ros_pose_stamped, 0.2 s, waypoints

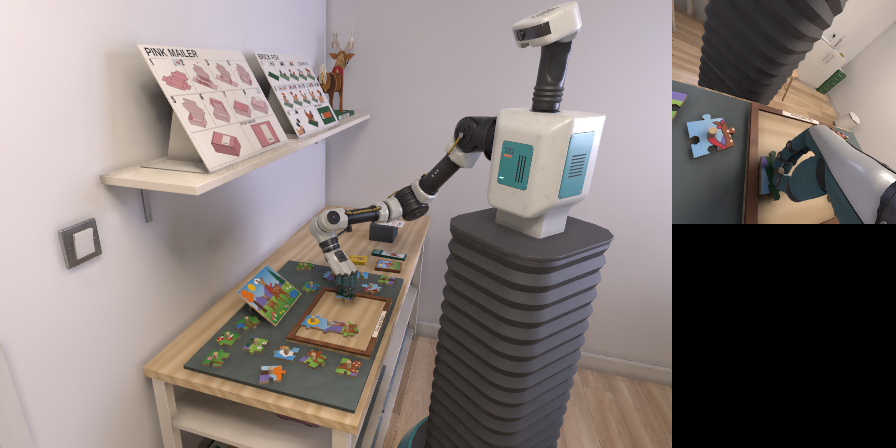R 318 -372 55, 0 -1 -100, -21 98 -1, 4, tips 15 36 124, 24 54 126, 6 55 125, -10 41 59, -21 41 54. Base. Camera 951 646 742, -47 -81 -36, -87 50 1
pose: {position: {x: 0.3178, y: -0.3716, z: 0.0547}, orientation: {x: 0.105, y: -0.995, z: 0.004, w: 0.000}}
gripper: {position: 0.0035}
thumb: {thumb_x: 0.0146, thumb_y: 0.0360, thumb_z: 0.1245}
index: {index_x: 0.0241, index_y: 0.0536, index_z: 0.1256}
middle: {middle_x: 0.0059, middle_y: 0.0554, middle_z: 0.1253}
ring: {ring_x: -0.0095, ring_y: 0.0413, ring_z: 0.0593}
little: {little_x: -0.0212, little_y: 0.0407, little_z: 0.0537}
base: {forward: 0.0000, left: 0.0000, turn_left: 0.000}

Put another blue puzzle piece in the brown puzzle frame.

pose: {position: {x: 0.3175, y: -0.3718, z: 0.0532}, orientation: {x: 0.110, y: -0.994, z: 0.006, w: -0.001}}
gripper: {position: 0.0000}
thumb: {thumb_x: 0.0157, thumb_y: 0.0427, thumb_z: 0.1222}
index: {index_x: 0.0229, index_y: 0.0507, index_z: 0.1246}
middle: {middle_x: 0.0066, middle_y: 0.0525, middle_z: 0.1240}
ring: {ring_x: -0.0096, ring_y: 0.0414, ring_z: 0.0592}
little: {little_x: -0.0208, little_y: 0.0407, little_z: 0.0535}
base: {forward: 0.0001, left: 0.0001, turn_left: 0.000}
